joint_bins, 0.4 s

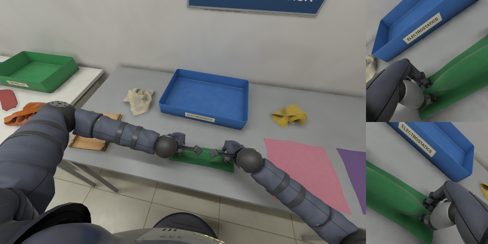R joints 19 36 -52 122 10 -80 59, 431 -119 28, -4 6 -100, 100 3 -4, 10, tips 15 31 126, 22 56 127, 4 56 127, -13 47 122, -28 49 110. L joints 66 36 -107 119 21 -73 101, 432 77 28, -4 -6 -100, -100 3 4, 11, tips 16 -26 126, 22 -53 126, 4 -53 125, -13 -49 123, -28 -49 109. Torso joints 787. Base. Head 10 52. Camera 123 13 642, 61 11 -79, 17 -98 0

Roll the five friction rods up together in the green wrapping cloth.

128 128 128 128 128 128 128 0 128 129 127 128 128 128 128 127 127 128 128 128 128 128 128 128 128 128 128 128 128 128 1 128 126 127 128 129 127 128 129 128 128 128 128 128 128 128 128 128 128 128 128 128
